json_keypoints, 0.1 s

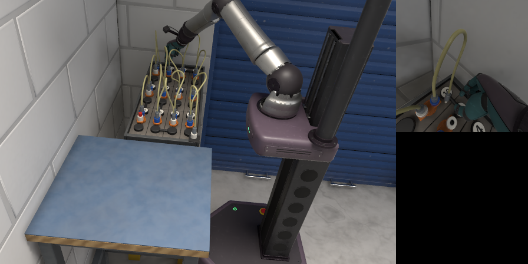R 503 -560 49, 25 18 -95, 39 -92 -7, 11, tips 15 29 124, 15 65 125, 6 44 74, -10 40 66, -21 39 59. Base. Camera 344 962 792, -2 -79 -61, -100 -5 9
{"arm": {"points": [472.8, -580.9, 163.3, 496.8, -545.4, 50.2, 508.6, -573.7, 48.0], "thumb": [15.5, 28.7, 124.4], "index": [15.2, 65.0, 125.3], "middle": [6.5, 43.9, 74.0], "ring": [-9.7, 39.7, 65.8], "little": [-21.1, 39.2, 59.3]}, "base": [0.0, 0.0, 0.000]}

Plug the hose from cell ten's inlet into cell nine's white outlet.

{"arm": {"points": [486.7, -589.0, 159.0, 505.7, -543.1, 48.7, 517.6, -570.9, 43.5], "thumb": [15.5, 28.2, 124.3], "index": [15.0, 65.3, 125.3], "middle": [6.4, 43.9, 73.9], "ring": [-9.7, 39.5, 65.8], "little": [-20.8, 39.1, 59.3]}, "base": [0.2, -0.2, 0.000]}
